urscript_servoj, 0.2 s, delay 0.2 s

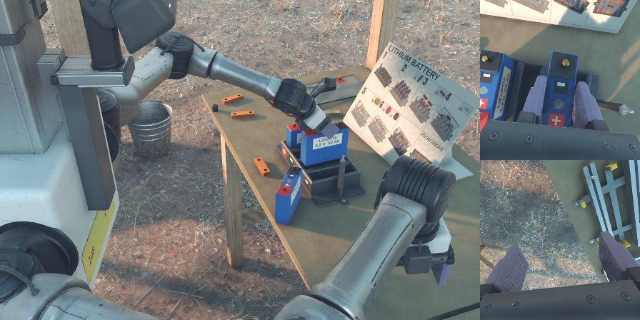R joints 100 31 -84 82 -83 98 -41, 596 -155 1218, 5 6 -100, 100 6 5, 94. L joints 82 77 -100 91 -129 41 57, 575 580 1013, 65 23 -72, 34 -94 0, 36. Torso joints 400. Base. Camera 380 -727 1843, -4 81 -58, 100 2 -3
servoj([1.7459, 0.5364, -1.4690, 1.4385, -1.4490, 1.7032, -0.7094]) # right
rq_move(0) # right
servoj([1.4344, 1.3370, -1.7390, 1.5926, -2.2539, 0.7149, 0.9868]) # left
rq_move(158) # left
set_torso([0.400])
set_base([0.000, 0.000, 0.0000])

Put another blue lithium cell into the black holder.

servoj([1.7460, 0.5347, -1.4690, 1.4354, -1.4496, 1.7026, -0.7109]) # right
servoj([1.3788, 1.3129, -1.7429, 1.5575, -2.3011, 0.6651, 1.0350]) # left
rq_move(255) # left
